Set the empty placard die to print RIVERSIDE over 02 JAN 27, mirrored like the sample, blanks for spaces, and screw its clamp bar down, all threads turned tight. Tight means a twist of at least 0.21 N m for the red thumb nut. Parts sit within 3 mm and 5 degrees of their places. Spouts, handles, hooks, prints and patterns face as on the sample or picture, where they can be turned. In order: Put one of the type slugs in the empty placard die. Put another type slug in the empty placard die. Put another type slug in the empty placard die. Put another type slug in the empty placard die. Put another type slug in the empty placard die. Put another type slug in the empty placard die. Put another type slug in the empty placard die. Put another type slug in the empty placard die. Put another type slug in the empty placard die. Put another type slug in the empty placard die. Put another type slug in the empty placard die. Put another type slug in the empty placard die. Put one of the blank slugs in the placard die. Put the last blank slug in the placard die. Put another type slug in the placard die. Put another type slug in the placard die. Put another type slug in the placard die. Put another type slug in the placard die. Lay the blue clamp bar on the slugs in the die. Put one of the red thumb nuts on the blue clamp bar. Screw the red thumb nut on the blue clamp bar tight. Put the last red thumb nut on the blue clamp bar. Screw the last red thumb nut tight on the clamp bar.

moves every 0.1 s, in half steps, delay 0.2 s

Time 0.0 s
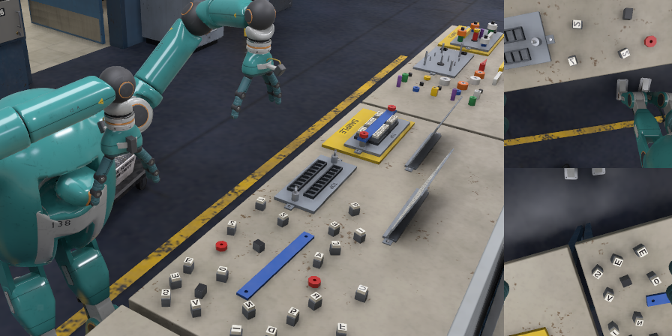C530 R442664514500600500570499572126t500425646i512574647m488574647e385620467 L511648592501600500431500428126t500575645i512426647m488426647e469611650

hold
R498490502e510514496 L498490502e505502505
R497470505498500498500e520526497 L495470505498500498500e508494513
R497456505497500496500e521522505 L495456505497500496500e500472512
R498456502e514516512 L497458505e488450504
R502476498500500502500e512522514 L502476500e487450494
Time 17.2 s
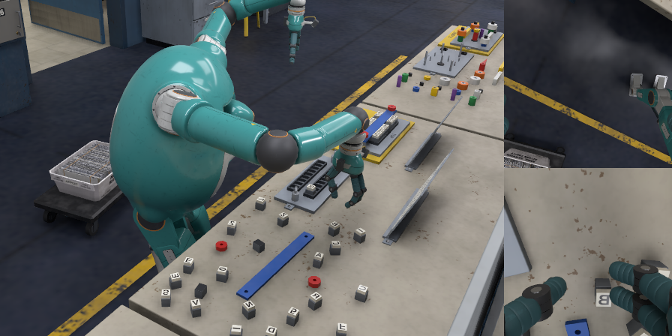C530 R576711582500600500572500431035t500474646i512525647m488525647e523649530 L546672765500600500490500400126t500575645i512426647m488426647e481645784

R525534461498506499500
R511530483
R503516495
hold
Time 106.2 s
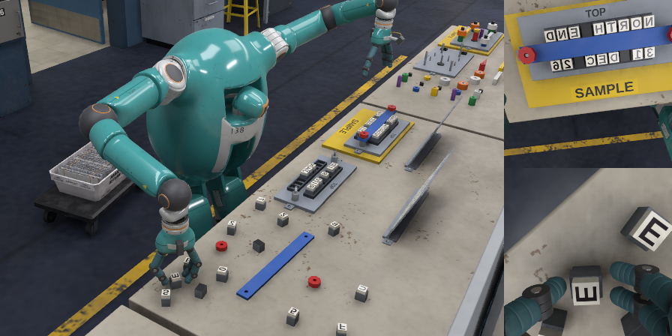C530 R469726513500600500592500539035t500474646i512526647m488526647e416653564 L619672736500600500433500425126t500575645i512426647m488426647e578646790

R500500498t500505500i500495500m500495500
Rt500505500i500495500m500495500
Rt500505500i500495500m500495500
R500496500t500501500i500495500m500499500
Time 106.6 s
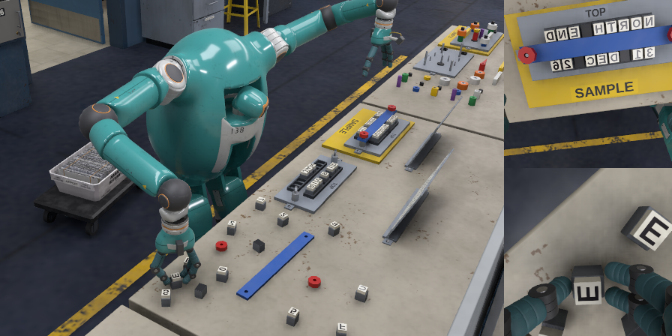C530 R469726513500600500592500539025t500479646i512521647m488521647e416653564 L619672736500600500433500425126t500575645i512426647m488426647e578646790

R500480500t500504498i500498499m500498499
R502458502t500508497i500496498m500495498
R510434513t500511496i500494497m500493497e495464505
R522422527500502500500e495462505
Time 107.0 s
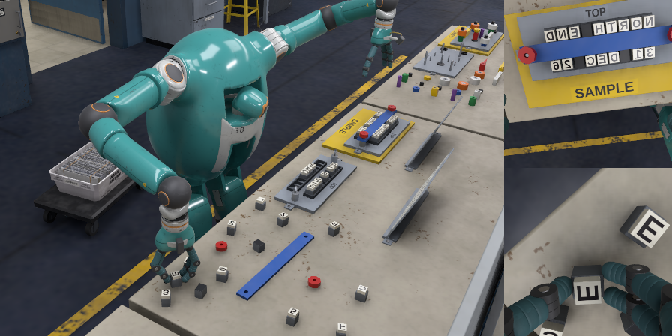C530 R469723513500600500592500539023t500480646i512519647m488520647e416652564 L619672736500600500433500425126t500575645i512426647m488426647e578646790

R544434552500506500500i500493498m500493498
R564460577500510500500
R574480590500516500500
R579496595502520500500
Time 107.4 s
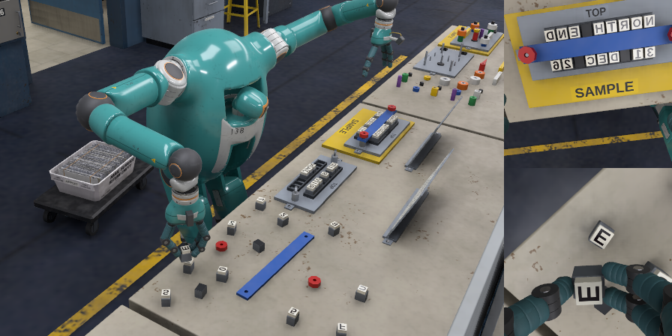C530 R476710522500600500593500536021t500481645i512519646m488519646e415646565 L619672736500600500433500425126t500575645i512426647m488426647e578646790

R579500595502524498500
R579500593500526498500
R579500595500526500500e550510484
R579500595502526500500
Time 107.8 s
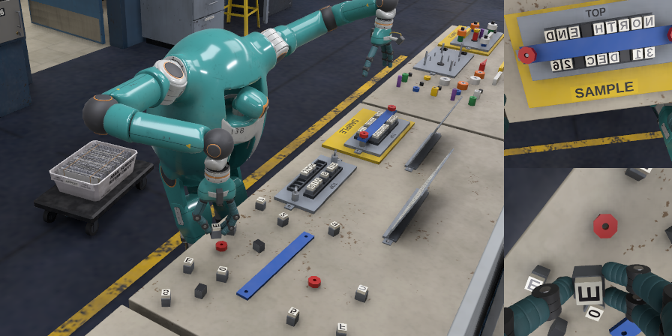C530 R492708542500600500598500521021t500481645i512519646m488520646e419647564 L619672736500600500433500425126t500575645i512426647m488426647e578646790

R579500595502528498500
R577502596500528500500
R579500595500528500500
R579500595502528498500
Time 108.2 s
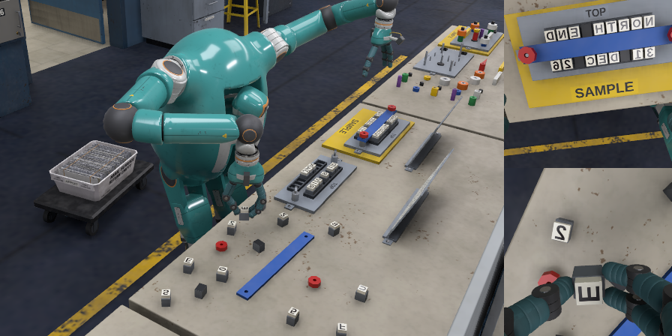C530 R509708563500600500600500501021t500481645i512519646m488520646e432650560 L619672736500600500433500425126t500575645i512426647m488426647e578646790

R579500595502528498500e597512502
R577500594500526498500e602508509
R579500595500526500500e606510518
R579498595500528498500
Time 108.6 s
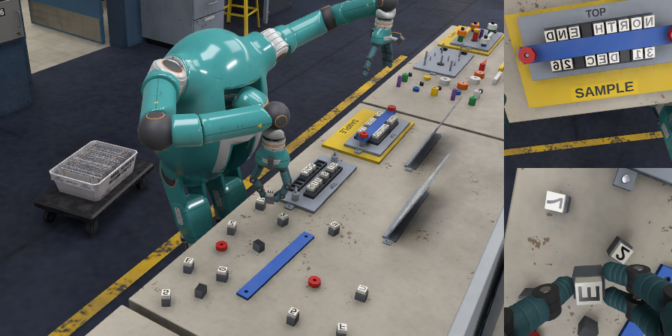C530 R527708584501600500598499481021t500481645i512519646m488520646e452654559 L619672736500600500433500425126t500575645i512426647m488426647e578646790

R579498595500528498500
R577502596502526500500
R577500594502524498500
R577502594500520498500
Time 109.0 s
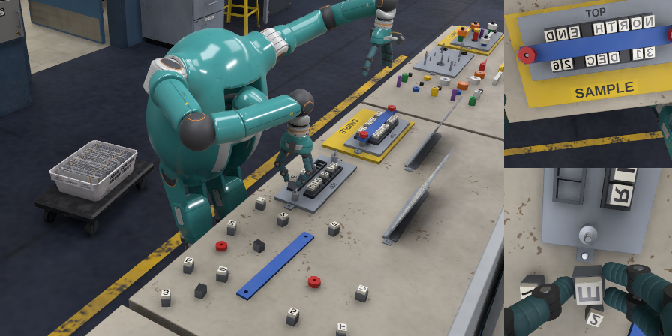C530 R544708605501600500593499462021t500481645i512519646m488520646e476656565 L619672736500600500433500425126t500575645i512426647m488426647e578645790

R574506590500514498500
R567514583500510498500e578500563
R547524558
R525528531
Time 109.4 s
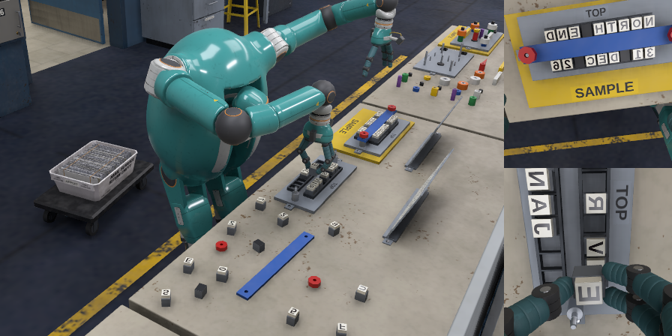C530 R560709625501600500587499450021t500481645i512519646m488520646e498658578 L619672736500600500433500425126t500575645i512426647m488426647e578645790

R510520511
hold
R500500500
hold
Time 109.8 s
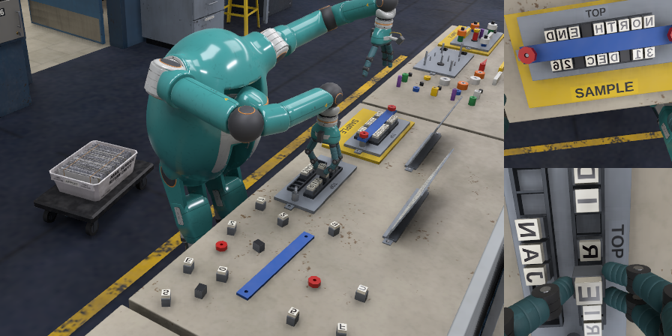C530 R565714631501600500586499449021t500481645i512519646m488520646e505659585 L619672736500600500433500425126t500575645i512426647m488426647e578646790

R500500500500502500500
R502500498
R501500496502500502500
R501502496502500502500
R502506498
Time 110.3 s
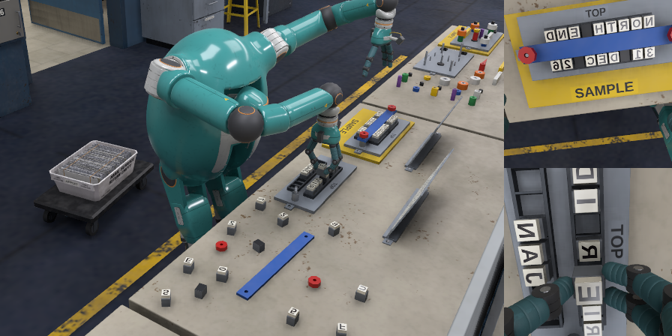C530 R565714631502600500585499448021t500481645i512519646m488520646e505659585 L619672736500600500433500425126t500575645i512426647m488426647e578646790

R500510500
R500514500
R500520500
R500522500
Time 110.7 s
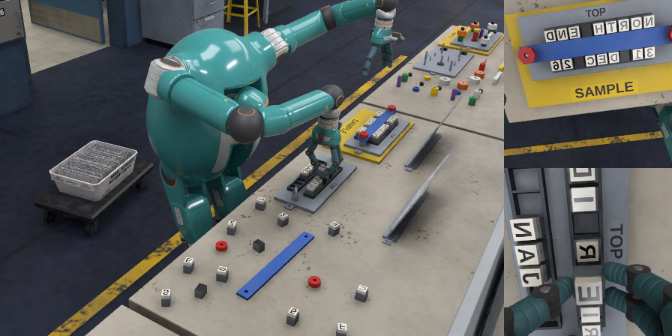C530 R565715630501600501585500448021t500481645i512519646m488520646e505660585 L619672736500600500433500425126t500575645i512426647m488426647e578646790

R500514502
hold
R500500500
hold
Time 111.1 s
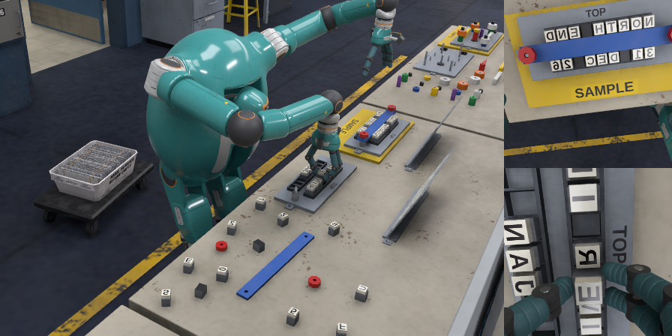C530 R565719631501600501585500448021t500481645i512519646m488520646e505663585 L619672736500600500433500425126t500575645i512426647m488426647e578646790

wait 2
R500502500
R500506500
R500508498
R500508498
R500508500
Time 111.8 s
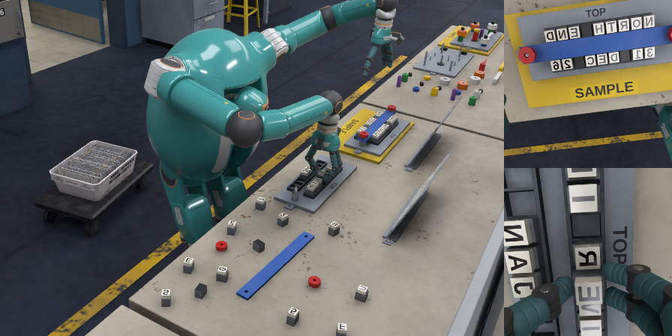C530 R565720631501600501585500448021t500481645i512519646m488520646e505663585 L619672736500600500433500425126t500575645i512426647m488426647e578646790

R500510502
R500510502
R500510500
R500508500
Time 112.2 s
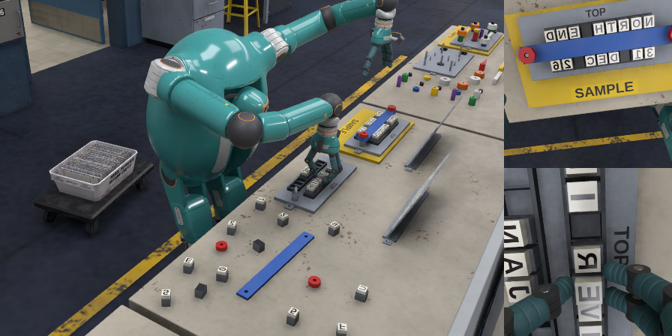C530 R565722630501600501585500448021t500481645i512519646m488520646e505664585 L619672736500600500433500425126t500575645i512426647m488426647e578646790

R500506500
R500504500
hold
hold
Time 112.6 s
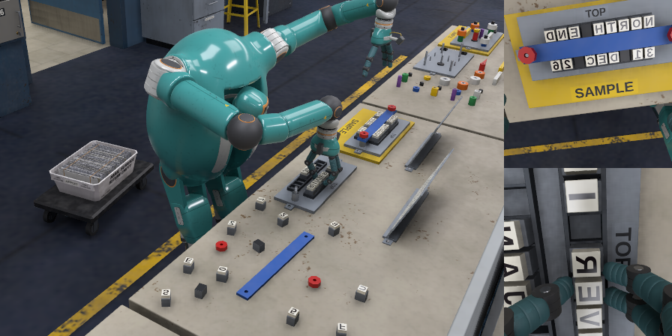C530 R565723630501600501585500448021t500481645i512519646m488520646e505665585 L619672736500600500433500425126t500575645i512426647m488426647e578646790

Rt500506498i500494498m500494498
Rt500502499i500498499m500498499
Rt500499500i500501500m500501500
Rt500498500i500502500m500502500
Rt500497500i500503500m500503500
Rt500496500i500504500m500504500
Ri500503500m500503500
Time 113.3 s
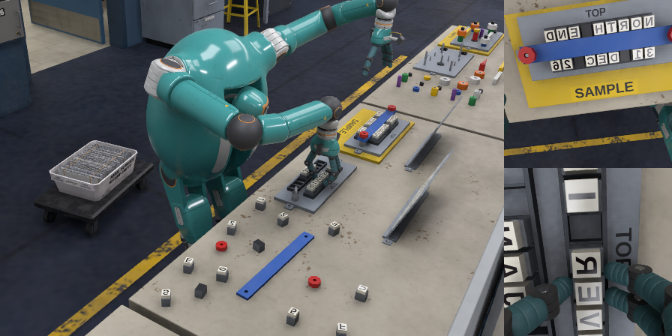C530 R565724630501600501585500448025t500479645i512521646m488521646e505665585 L619672736500600500433500425126t500575645i512426647m488426647e578646790

Rt500497500
hold
hold
R500496500
R500480500
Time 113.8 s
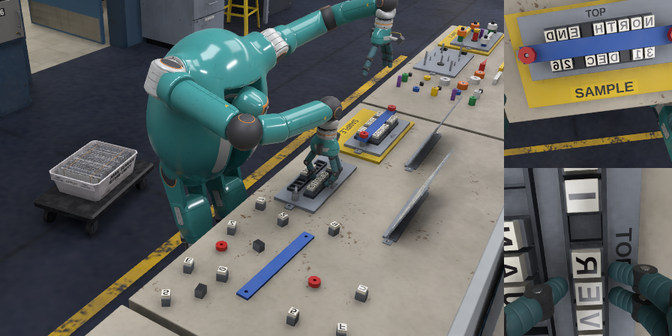C530 R565724630501600501585500448033t500475645i512524646m488525647e505665585 L619672736500600500433500425126t500575645i512426647m488426647e578646790

R497462496t500499500i500501500m500501500
R483450480
R466448461500504500500
R446462437500510500500
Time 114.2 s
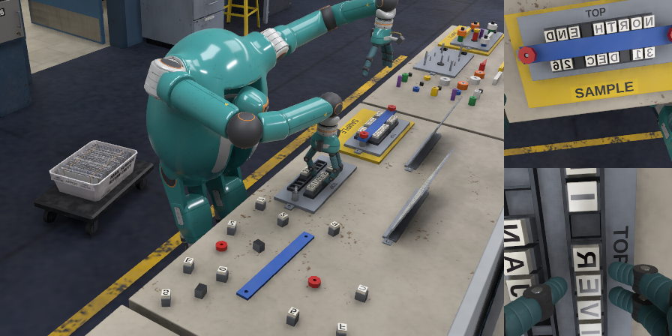C530 R565719630501600501585500448034t500474645i512525647m488525647e505663585 L619672736500600500433500425126t500575645i512426647m488426647e578646790

R427480420500516502500e420484437
R420492411500524502500e407488435
R420498411500532500500
R420504411500536502500
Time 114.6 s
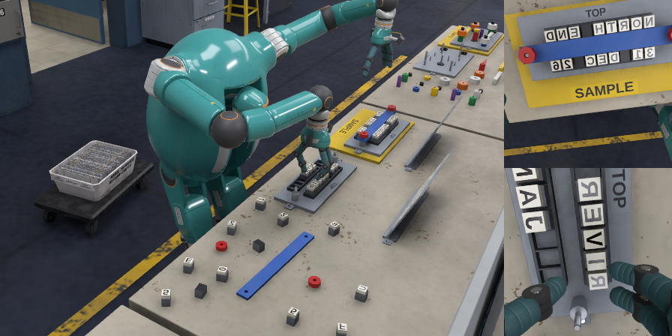C530 R554711618501600501582500442035t500473645i512525647m488525647e492659574 L619672736500600500433500425126t500575645i512426647m488426647e578646790

R422498411498538502500
R420500411498540502500
R420500411500538502500
R422500411500538502500
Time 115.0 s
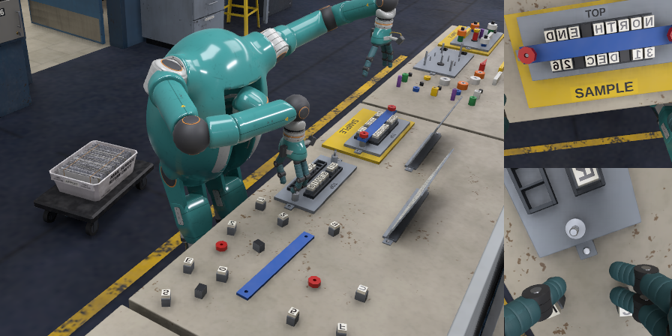C530 R537711598501600500564500423035t500473645i512525647m488525647e470658563 L619672736500600500433500425126t500575645i512426647m488426647e578646790

R422500411500538500500
R420500411500540500500e399474501
R420500411498540502500e406470506
R422500409498538502500
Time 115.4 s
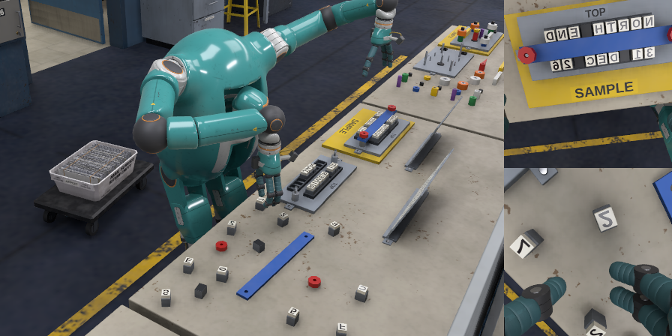C530 R520711578501600500539500408035t500473645i512525647m488525647e447655559 L619672736500600500433500425126t500575645i512426647m488426647e578646790

R420502409500538502500
R422498411500538500500
R420500411500538500500
R420500411498536500500
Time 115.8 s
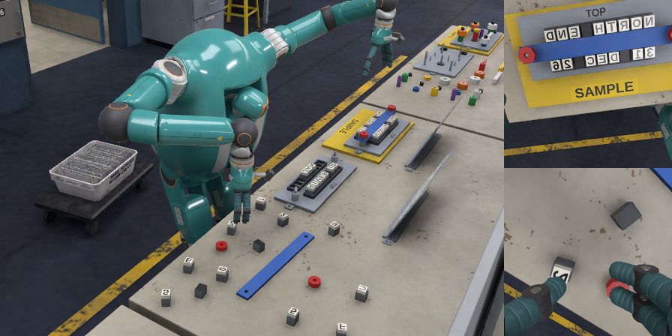C530 R502711559500600500510500401035t500473645i512525647m488525647e427649561 L619672736500600500433500425126t500575645i512426647m488426647e578646790

R422502413498532502500
R425514416500524502500
R432524425500516500500
R456532450498508500500
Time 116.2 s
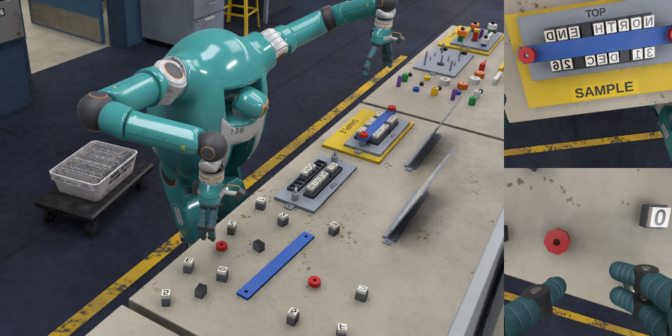C530 R485711539500600500484500401035t500473645i512525647m488525647e415645565 L619672736500600500433500425126t500575645i512426647m488426647e578646790

R478534477
R493524493
hold
hold
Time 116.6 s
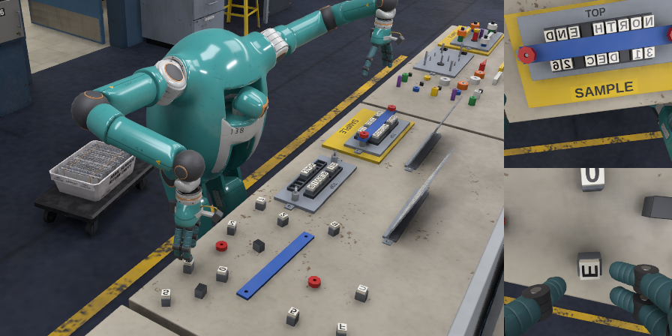C530 R475717528500600500476500403035t500473645i512525647m488526647e412646567 L619672736500600500433500425126t500575645i512426647m488426647e578646790

hold
R502514500500502500500
R504530499
R502538502e506506497
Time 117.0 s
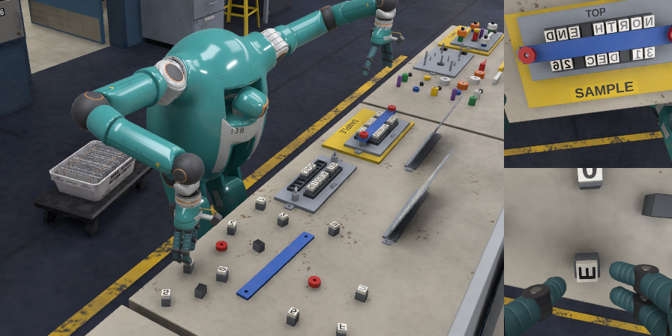C530 R475719528500600500476500403035t500473645i512525647m488526647e412646567 L619672736500600500433500425126t500575645i512426647m488426647e578646790

R502534500
R502518500
hold
R500500500
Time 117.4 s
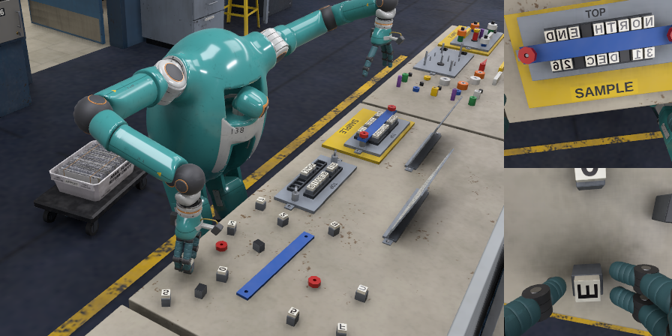C530 R475726527500600500475500403035t500473645i512525647m488526647e413648566 L619672736500600500433500425126t500575645i512426647m488426647e578646790

hold
Rt500504500i500496500m500496500
Rt500505500i500495500m500495500
R498500500t500505500i500495500m500495500
Rt500505500i500495500m500495500
Rt500505500i500495500m500495500
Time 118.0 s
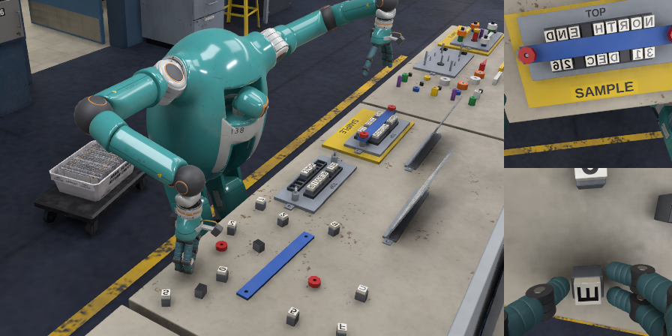C530 R475726527500600500475500403028t500477645i512522647m488522647e414649566 L619672736500600500433500425126t500575645i512426647m488426647e578646790

Rt500500499i500495500m500498500
R500496500t500503499i500498499m500498499
R500480500t500507497i500496498m500496498
R502458502t500511497i500495498m500494498
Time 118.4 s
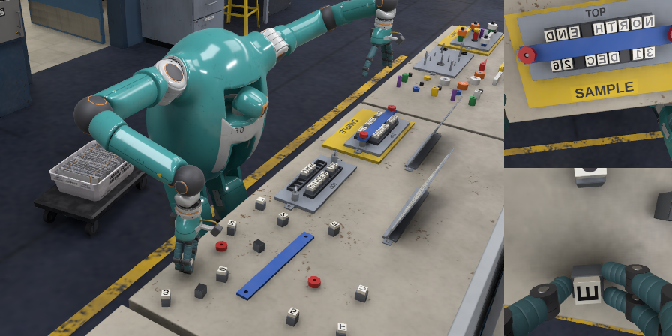C530 R475726528500600500475500403024t500478646i512519647m488519647e413649566 L619672736500600500433500425126t500575645i512426647m488426647e578646790

R512434514i500494498
R527420530500498500500m500493498
R549436557500494500500i500493498
R568462579500488500500
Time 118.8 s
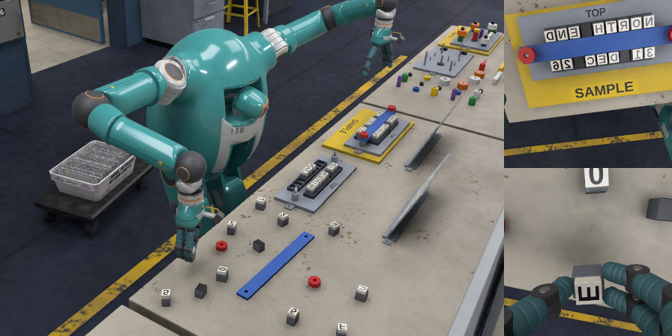C530 R477715530500600500475500403021t500481645i512519647m488519646e413646566 L619672736500600500433500425126t500575645i512426647m488426647e578646790

R580484591500480500500
R581494595502476500500
R582500599502472500500e561518479
R584500599502468500500e572518479
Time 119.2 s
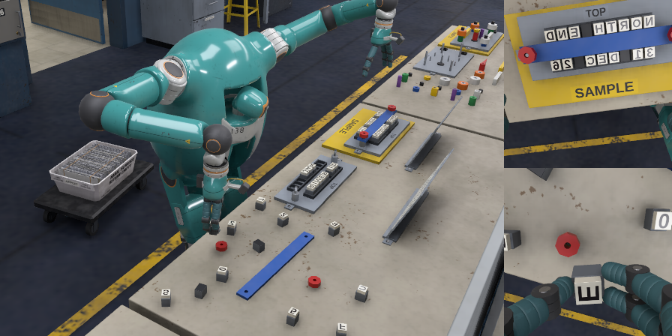C530 R491708547500600499487499401021t500481645i512519647m488519646e417645565 L619672736500600500433500425126t500575645i512426647m488426647e578646790

R581500597500466500500
R581500597500466500500
R581500597502466500500
R581500597502466498500
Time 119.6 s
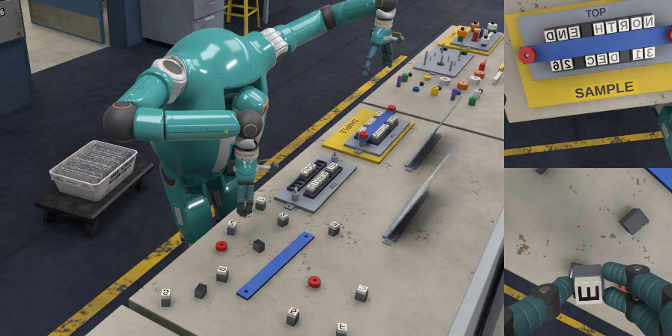C530 R509708568500600499511499401021t500481645i512519647m488519646e432649560 L619672736500600500433500425126t500575645i512426647m488426647e578645790

R581500597502466498500
R582500599500466500500e615512513
R583500597500466500500e619506523
R581500597500466498500
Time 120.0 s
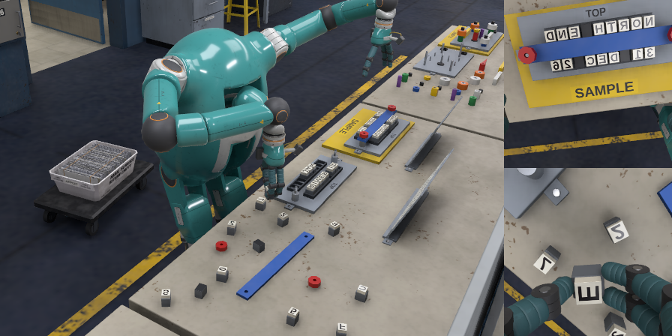C530 R527708590500600500536500407021t500481645i512519647m488519646e455655559 L619672736500600500433500425126t500575645i512426647m488426647e578645790

R581500597502466498500
R579500597502466500500
R581500597500466500500
R581498597500466498500
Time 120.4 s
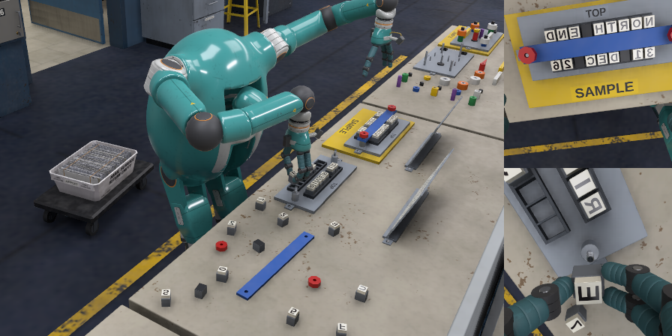C530 R544708611500600500559500419021t500481645i512519647m488519646e480657566 L619672736500600500433500425126t500575645i512426647m488426647e578646790

R581500597502468498500
R581500597502470498500
R581502597500474498500e581488595
R579506595500478498500
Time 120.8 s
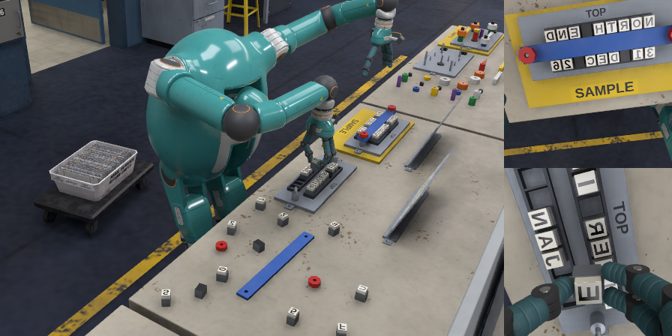C530 R562708632500600500577500436021t500481645i512519647m488519646e502657582 L619672736500600500433500425126t500575645i512426647m488426647e578646790

R567522583500486498500
R552540565500492498500
R532546536
R512544512
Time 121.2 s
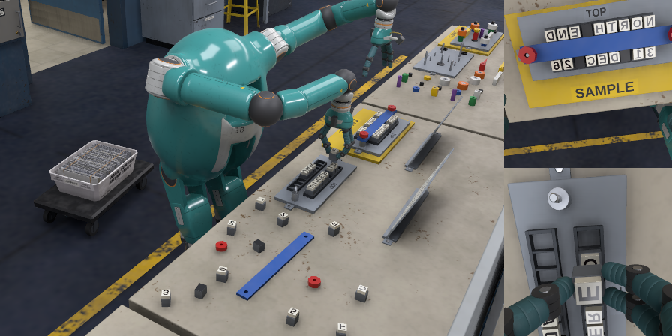C530 R578712652500600500585500447021t500481645i512519647m488519646e518656603 L619672736500600500433500425126t500575645i512426647m488426647e578646790

R500528502
R500510498
hold
R500500500
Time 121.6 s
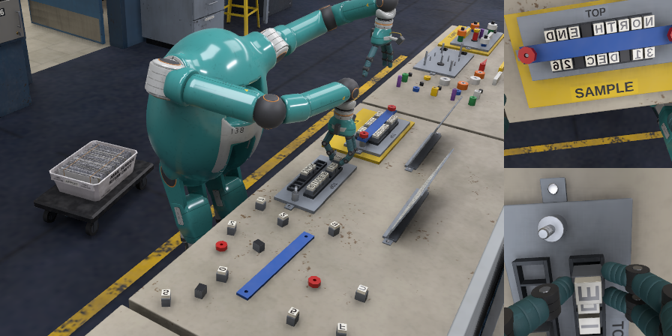C530 R580719655501600500585499448021t500481645i512519647m488519646e521661609 L619672736500600500433500425126t500575645i512426647m488426647e578646790

hold
R498504500
R498508500500502500500
R498508500
R498508502
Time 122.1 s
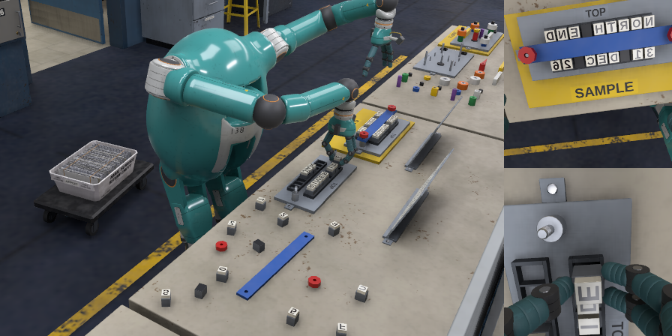C530 R580719655501600500585499448021t500481645i512519647m488519646e520661609 L619672736500600500433500425126t500575645i512426647m488426647e578646790

R500510502
R500510500
R500510500
R500510500498500500500
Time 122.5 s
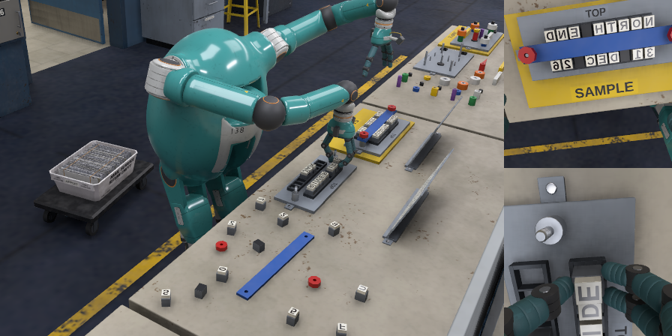C530 R580721655501600500585499447021t500481645i512519647m488519646e520662609 L619672736500600500433500425126t500575645i512426647m488426647e578646790

R500508500
R500504500
R500502500
hold
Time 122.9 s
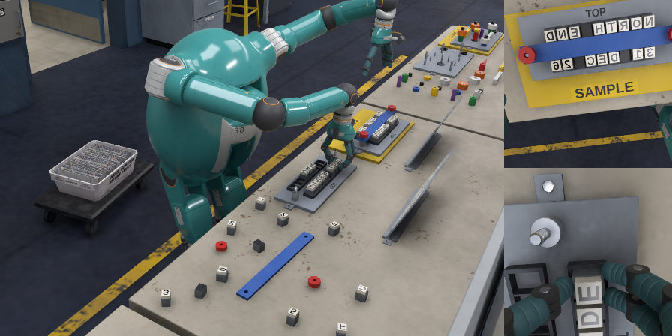C530 R580723655501600499585499447021t500481645i512519647m488519646e521663609 L619672736500600500433500425126t500575645i512426647m488426647e578646790

hold
Rt500504499i500496499m500496499
Rt500501500i500499500m500500501
Rt500498500i500502500m500502500
Rt500497500i500503500m500503500
Rt500496500i500504500m500504500
Rm500503500
Rt500497500
hold
